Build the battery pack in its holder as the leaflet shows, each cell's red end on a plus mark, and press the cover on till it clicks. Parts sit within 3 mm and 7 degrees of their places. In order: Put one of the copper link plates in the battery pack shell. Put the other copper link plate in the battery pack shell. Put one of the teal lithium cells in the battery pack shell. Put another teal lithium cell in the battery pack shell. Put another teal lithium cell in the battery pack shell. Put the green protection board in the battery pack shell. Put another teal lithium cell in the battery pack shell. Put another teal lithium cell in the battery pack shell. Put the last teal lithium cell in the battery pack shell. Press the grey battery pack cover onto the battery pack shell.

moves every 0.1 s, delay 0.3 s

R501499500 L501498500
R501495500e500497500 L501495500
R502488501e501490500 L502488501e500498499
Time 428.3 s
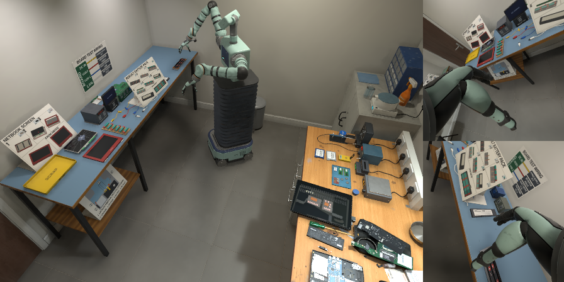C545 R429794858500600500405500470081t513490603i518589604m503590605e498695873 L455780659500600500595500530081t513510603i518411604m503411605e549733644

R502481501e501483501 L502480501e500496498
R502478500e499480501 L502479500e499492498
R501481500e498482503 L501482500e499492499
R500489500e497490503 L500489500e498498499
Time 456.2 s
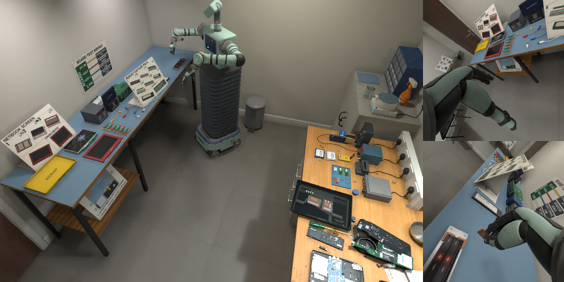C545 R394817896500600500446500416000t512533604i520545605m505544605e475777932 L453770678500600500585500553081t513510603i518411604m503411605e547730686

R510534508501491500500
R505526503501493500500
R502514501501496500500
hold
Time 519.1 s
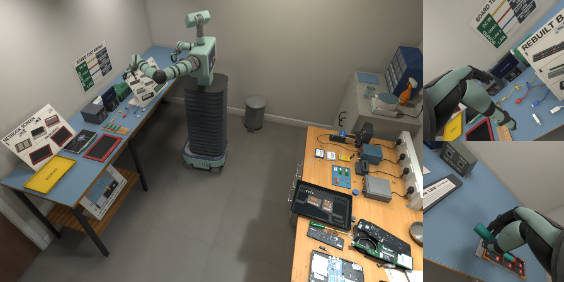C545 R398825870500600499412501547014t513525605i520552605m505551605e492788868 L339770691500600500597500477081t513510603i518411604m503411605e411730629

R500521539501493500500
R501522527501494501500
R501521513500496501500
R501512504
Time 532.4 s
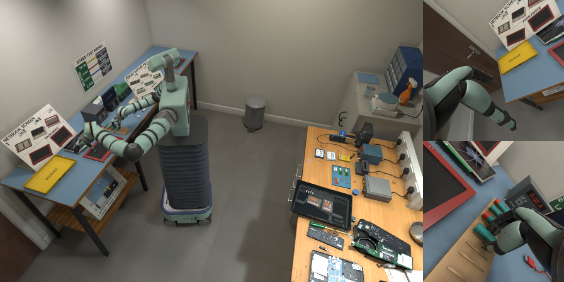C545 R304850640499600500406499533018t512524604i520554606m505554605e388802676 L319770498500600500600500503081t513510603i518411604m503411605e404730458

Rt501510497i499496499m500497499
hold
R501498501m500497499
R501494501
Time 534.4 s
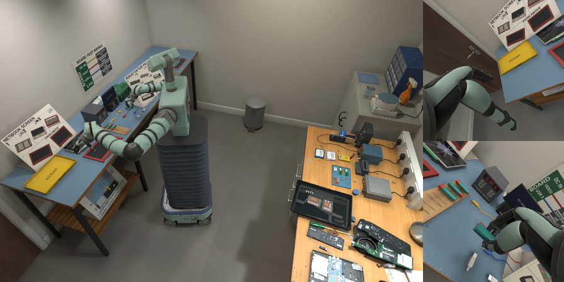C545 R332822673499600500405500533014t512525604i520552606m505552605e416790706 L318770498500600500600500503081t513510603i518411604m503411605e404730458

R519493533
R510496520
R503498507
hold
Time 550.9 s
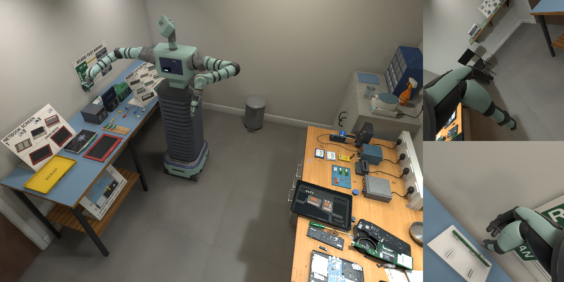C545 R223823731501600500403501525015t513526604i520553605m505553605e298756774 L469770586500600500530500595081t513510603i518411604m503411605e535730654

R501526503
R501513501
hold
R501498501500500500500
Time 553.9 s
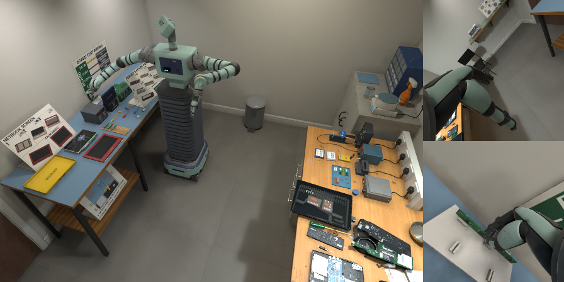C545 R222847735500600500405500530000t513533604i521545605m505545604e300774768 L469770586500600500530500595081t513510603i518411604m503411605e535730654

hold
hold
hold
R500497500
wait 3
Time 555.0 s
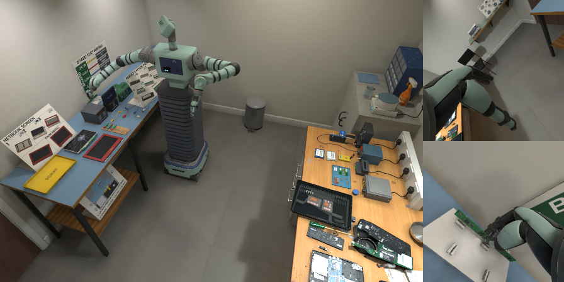C545 R221844735500600500405500530000t513533604i521544605m505546605e300772769 L469770586500600500530500595081t513510603i518411604m503411605e535730654

R515453496500495500500e499460518
R519453494500492500500
R521453494500490499500
R522454493500490499500e509477520
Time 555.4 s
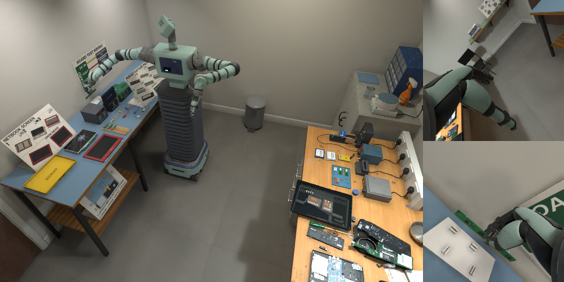C545 R223830735500600500404500529000t513533604i521544605m505546605e299761775 L469770586500600500530500595081t513510603i518411604m503411605e535730654

R523455492500490499500e513496521
R524456493500490499500e515514520
R524456493500490500500e513519515
R524456493500490500500e509509510
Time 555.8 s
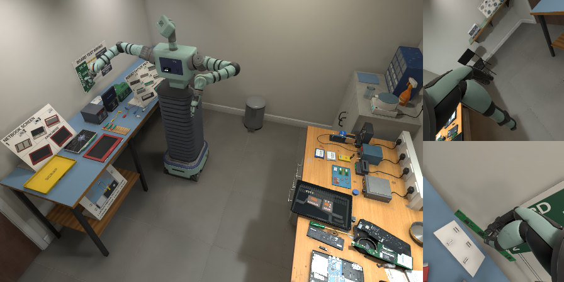C545 R233808731499600500401499514000t513533604i521544605m505546605e302747784 L469770586500600500530500595081t513510603i518411604m503411605e535730654

R525456493501490499500e506507506
R525457493501490499500e503502503
R522460493500491500500e502497503
R519465494500493500500e499500499
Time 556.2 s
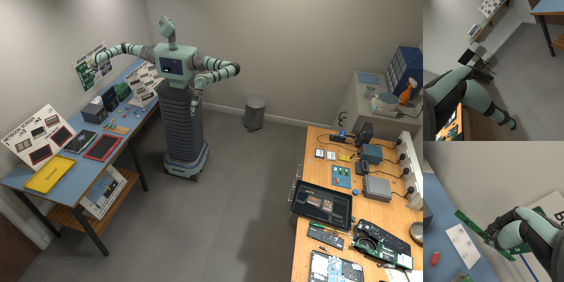C545 R242791728499600499400499501000t513533604i521544605m505546605e308752791 L469770587500600500530500595081t513510603i518411604m503411605e535730654

R512479497500496499500e498503497
R504492499
hold
hold
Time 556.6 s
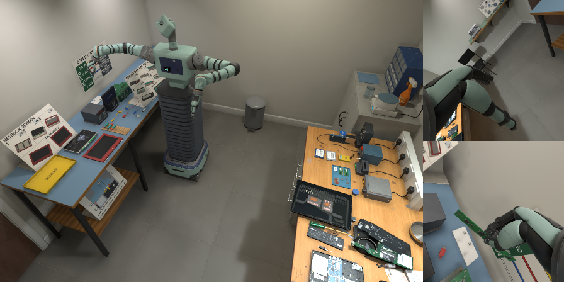C545 R252773725499600500401499487000t513533604i521544605m505546605e308753792 L469770587500600500530500595081t513510603i518411604m503411605e535730654

hold
B495502493
B486506479
B477510464
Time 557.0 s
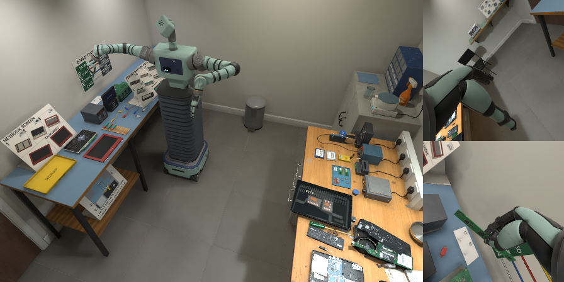C545 R253773725500600500401500486000t513533604i521544605m505546605e308753791 L469770586500600500530500595081t513510603i518411604m503411605e535730654

B469513451
B462516441
B457519434
B455521430
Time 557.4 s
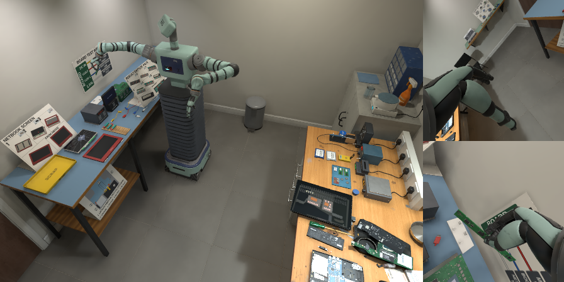C545 R257773743500600500400500494000t513533604i521544605m505546605e317753803 L462770588500600500537499593081t513510603i518411604m503411605e535729652

B455521430
B457519433
B462517439
B468514449
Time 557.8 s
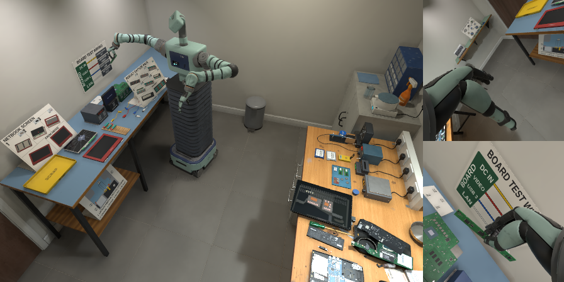C545 R280773793500600500401500515000t513533604i521544605m505546605e347753836 L449770600500600500555500583081t513510603i518411604m503411605e532729646

B475511462
B485507476
B493502489
B493499490
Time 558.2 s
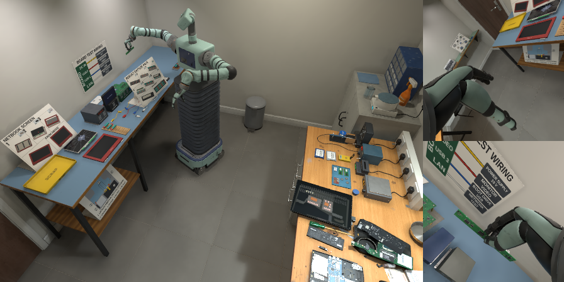C545 R306773829499600500405500531000t513533604i521544605m505546605e381753862 L439770610500600500569500572081t513510603i518411604m503411605e527730640

B485498479
B474498463
B464497450
B457497440
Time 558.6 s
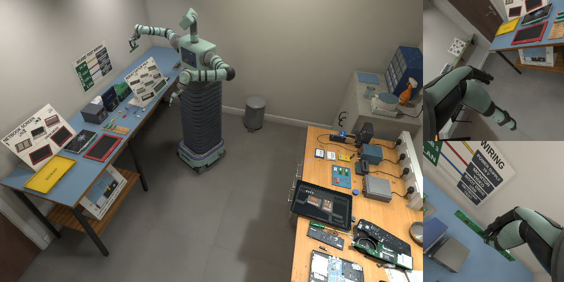C545 R312773838500600500407500536000t513533604i521544605m505546605e392753869 L434771612500600501572499569081t513510603i518411604m503411605e526730639

B452497434
B450497430
B450497430
Rt501505499i498496498 B453497433
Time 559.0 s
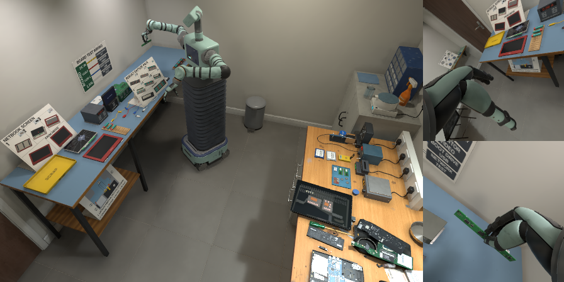C545 R340773875500600500414500551000t513533604i521544605m505546605e420754889 L424770632500600500583500556081t513510603i518411604m503411605e520729643

B459498441
B466498452
B474498464
B485498479
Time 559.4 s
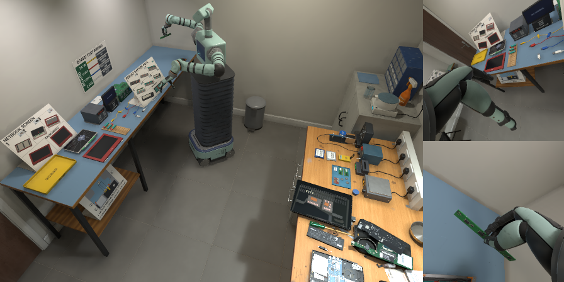C545 R381773912500600500426500567000t513532604i520544605m505546605e463753910 L414770657500600500592500538081t513510603i518411604m503411605e508730648

hold
hold
hold
hold
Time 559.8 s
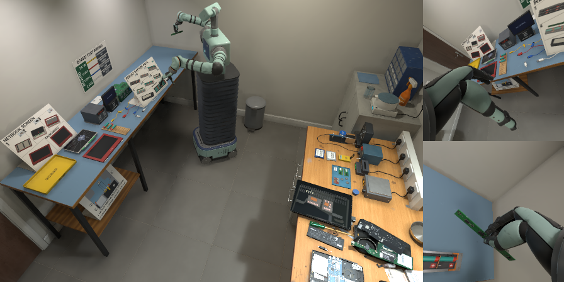C545 R404773926499600500432500574000t513532604i519544605m505546605e488753917 L412769670500600500596500529081t513510603i518411604m503411605e503730652

hold
hold
hold
Ri500497499
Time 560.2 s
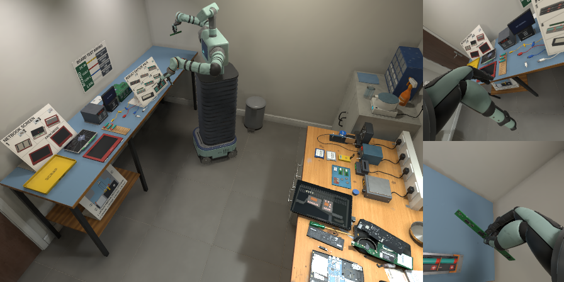C545 R401773925500600500432500574000t513532604i519544605m505546605e488753917 L409771668501600500596499530081t513510603i518411604m503411605e504730652

R499499499
hold
R500505498500499500500
R500520495500495500500
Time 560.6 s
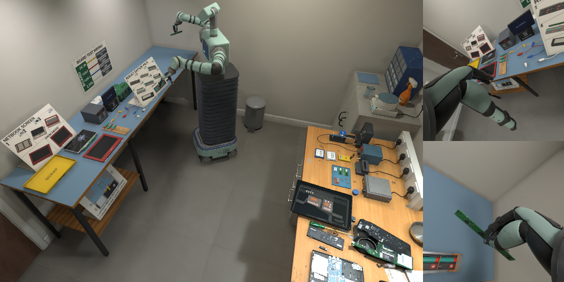C545 R402773925500600500432500574000t513532604i520544605m505546605e488753917 L411770669500600500596500530081t513510603i518411604m503411605e504730652

R500534493500492500500
R499543491500491500500
R498547490500490500500
R498547490500489501500
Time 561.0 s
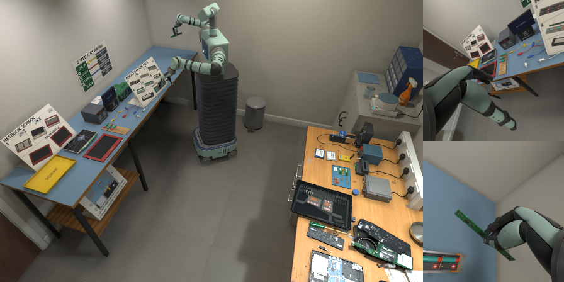C545 R401780924500600500429500570000t513532604i520544605m505546605e488756917 L410770668500600500596500530081t513510603i518411604m503411605e504730652

R498547489500489501500
R498547489500490500500
R498547490499490500500e504530485
R499548491499489500500
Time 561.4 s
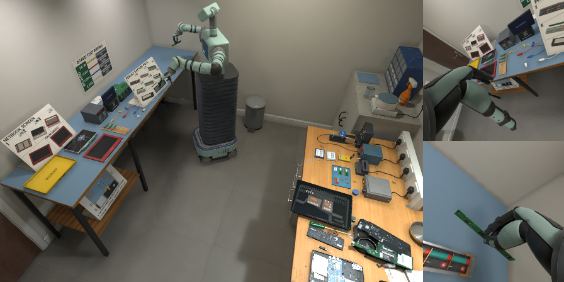C545 R400801920500600500419500558000t513532604i520544605m505546605e492769913 L411770669500600500596500530081t513510603i518411604m503411605e504730652

R499548491500489501500
R498547491500490501500
R499544492500491500500
R500535495500492500500
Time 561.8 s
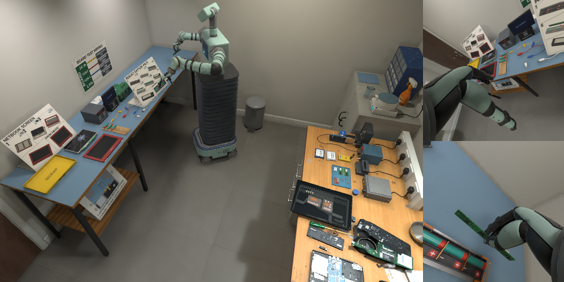C545 R399820916501600500411501546000t513532604i520544605m505546605e494781907 L411770669500600500596500530081t513510603i518411604m503411605e504730652

R500524497500494501500
R501511499
R501502500500500500500
hold
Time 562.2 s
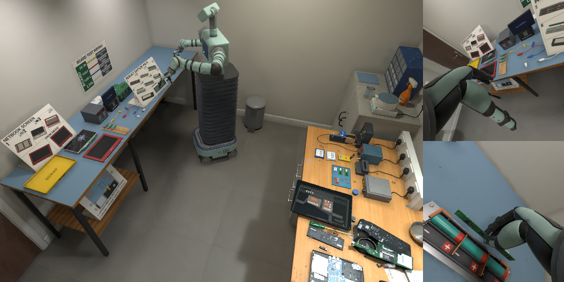C545 R398841912500600500405500532000t513532604i520544605m505546605e494789902 L411770669500600500596500530081t513510603i518411604m503411605e504730652

hold
R501500500502504498500
R501503500503508495500
R500504499500506494500
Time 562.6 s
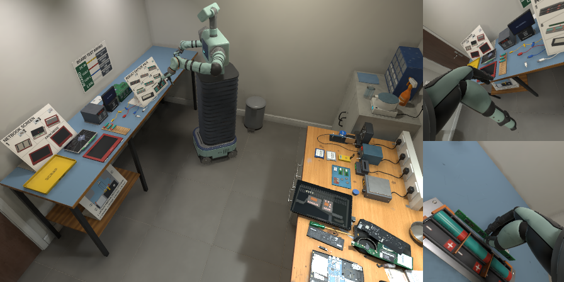C545 R398843912500600500405500531000t513532604i520544605m505546605e493790901 L411770669500600500595500530081t513510603i518411604m503411605e504730652

R499503499496502495500
R499504500496500496500
R500506501498500497500
R500503502500500498500
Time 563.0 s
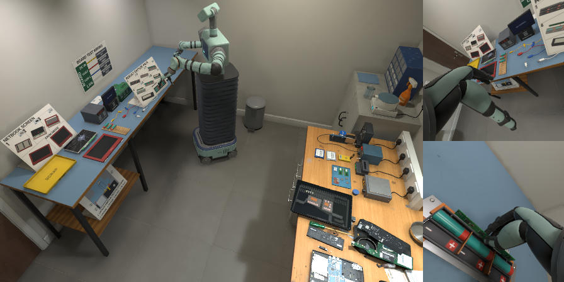C545 R398844912507600500408506538000t513532604i520544605m505546605e491792900 L411770669500600500596500530081t513510603i518411604m503411605e504730652

R501500503500500498500
R501500501501500497500
R500501500502500497500
R500501499502499497500
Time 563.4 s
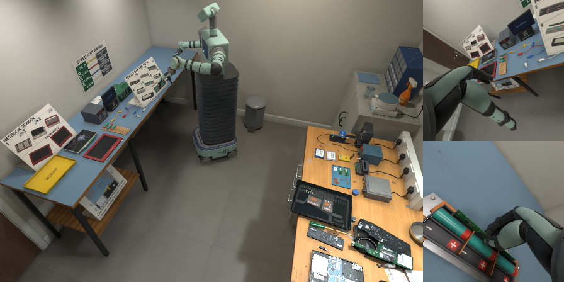C545 R398847912511599498408511538000t513532604i520544605m505546605e488791901 L411770669500600500596500530081t513510603i518411604m503411605e504730652

R500500499
R500499499500500499500
R500499500
hold
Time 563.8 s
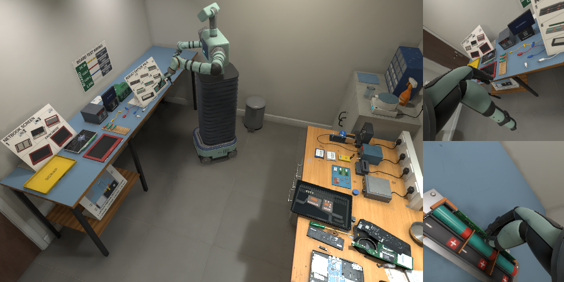C545 R398848913516599500409515538000t513532604i520544605m505546605e486791901 L411770669500600500596500530081t513510603i518411604m503411605e504730652

hold
Rt500504498i499498499
Rt500501500i500499500m500499500
Rt500499500i500501500m500501500
Rt500499500i500501500m500502500
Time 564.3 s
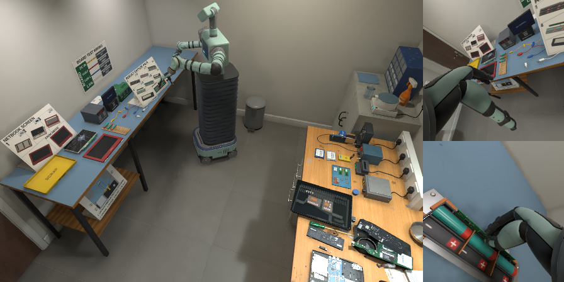C545 R398848913516599500409515538000t513532604i520544605m505546605e485791901 L411770669500600500595500530081t513510603i518411604m503411605e504730652

Rt500498500i500502500m500502500
Rt500497500i500503500m500503500
Rt500495500i500503500m500503500
hold
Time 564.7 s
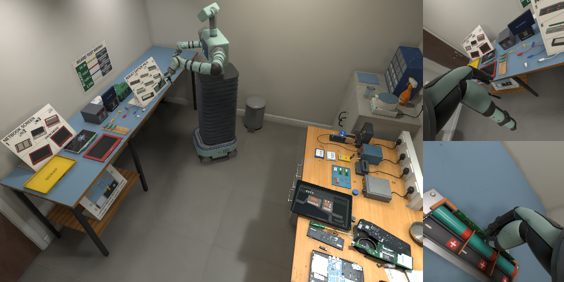C545 R398848913516599500409515538002t513532604i520546605m505547605e485791901 L411770669500600500595500530081t513510603i518411604m503411605e504730652

Rt500495501
Rt500495501i500501500
R501498500t500495501
R502493499t501494501
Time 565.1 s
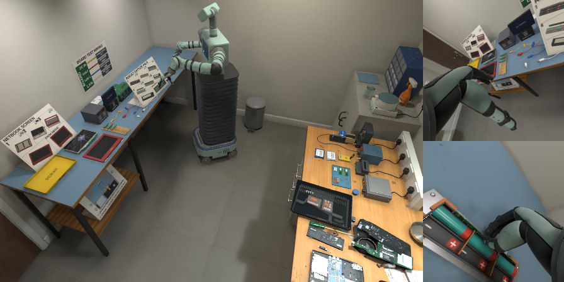C545 R398848913516599500409515538007t513530603i520548605m505550605e485791901 L411770669500600500595500530081t513510603i518411604m503411605e504730652

R502487499t501492501i500504500m500503500
R500478496500500501500t500494500i500507500m500506500
R499472488t500497500i500507500m500506500
R497475473500500502500
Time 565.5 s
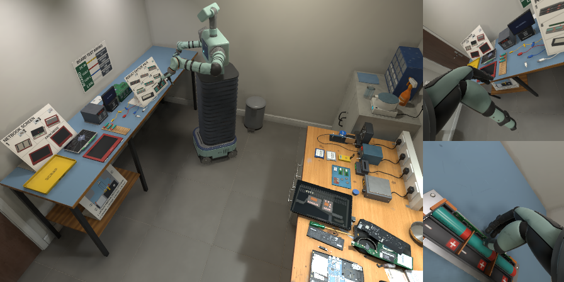C545 R398847912516599500409515538011t513527604i520549605m505550605e486791902 L410770669500600500596500530081t513510603i518411604m503411605e504730652

R495480459
R494483451500500502500
R493485449500500502500
R493486449499500502500
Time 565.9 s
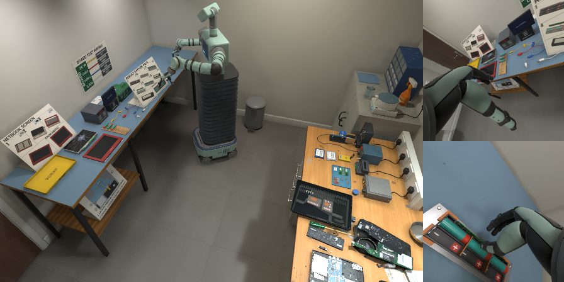C545 R397837906514599500408513538023t513521604i520556605m505556605e486788903 L411770669500600500595500530081t513510603i518411604m503411605e504730652

R494487450499500502500e481517486
R494488450499500502500
R494488450500500502500
R493488450500500502500
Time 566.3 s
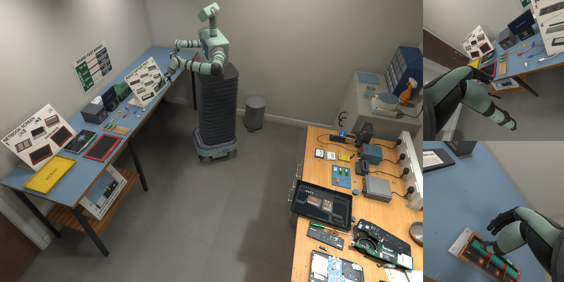C545 R394831884511599500408510538023t513521604i520557605m505557605e481793900 L411770668500600500595500530081t513510603i518411604m503411605e504730652

R493488450499500502500
R494488449499500502500
R494488449500500502500
R494488450500500502500
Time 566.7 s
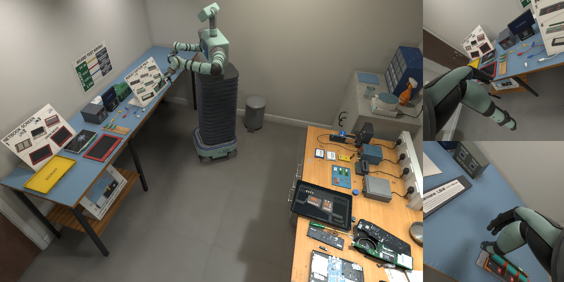C545 R391826862508600501408507539023t513521604i520557605m505557605e470801892 L411770668500600500595500530081t513510603i518411604m503411605e504730652

R494488450500500502500
R494488450499500502500
R494488451499499502500
R495489454500499503500e483503458
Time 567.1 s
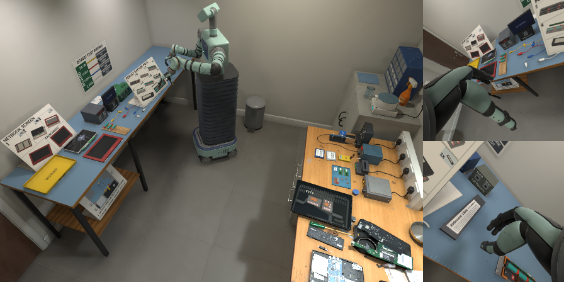C545 R388822842505600500408504539023t513521604i520557605m505557605e458810875 L410770668500600500595500530081t513510603i518411604m503411605e504730652

R496490461e485500466
R498493478
hold
R501499501
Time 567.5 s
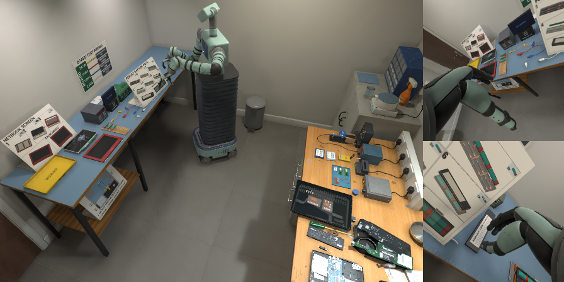C545 R385816818501600500408501538023t513521604i520557605m505557605e449814853 L411770668500600500595500530081t513510603i518411604m503411605e504730652

hold
hold
hold
R501499502
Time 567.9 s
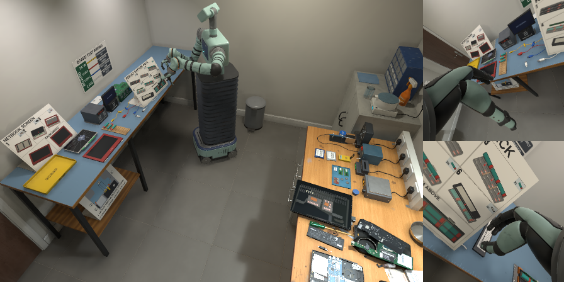C545 R384815812500600500408500538023t513521604i520557605m505557605e447814848 L411770668500600500595500530081t513510603i518411604m503411605e504730652

R501500503
hold
hold
hold
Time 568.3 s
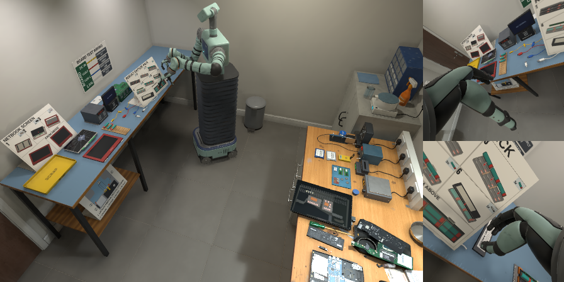C545 R384815812500600500408500538023t513521604i520557605m505557605e447814848 L411770668500600500595500530081t513510603i518411604m503411605e504730652

hold
B502502502
B509508508
B518517516
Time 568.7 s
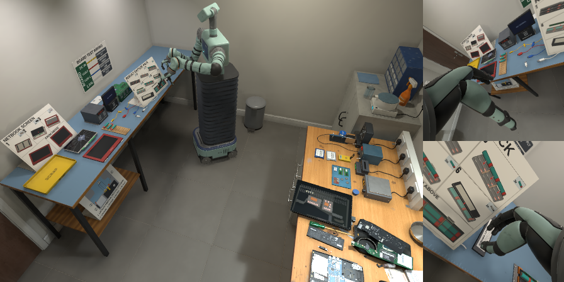C545 R384815812500600500408500538023t513521604i520557605m505557605e448814849 L411770668500600500595500530081t513510603i518411604m503411605e504730652

R498499496 B527526523
B535534529
B540540534
B543543538
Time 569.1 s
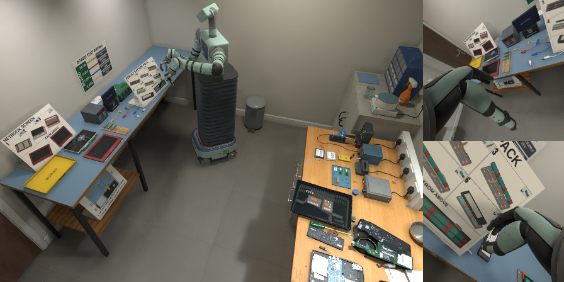C545 R381815804500600499406500535023t513521604i520557605m505557605e443814843 L412769661500600499594500533081t513510603i518411604m503411605e504730648

B544543539
B542542537
B539539534
B534533530
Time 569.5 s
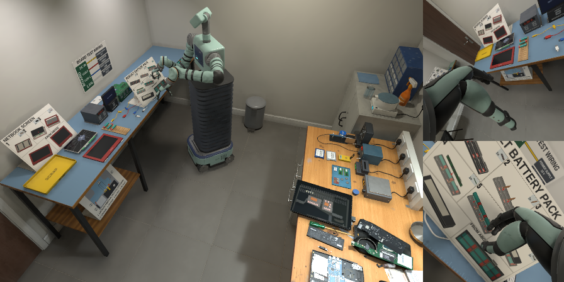C545 R367816766500600500403500525023t513521604i520557605m505557605e427814815 L413771627500600500590500543081t513510603i518411604m503411605e508730628

B526526523
B518517515
B509508507
B507504505
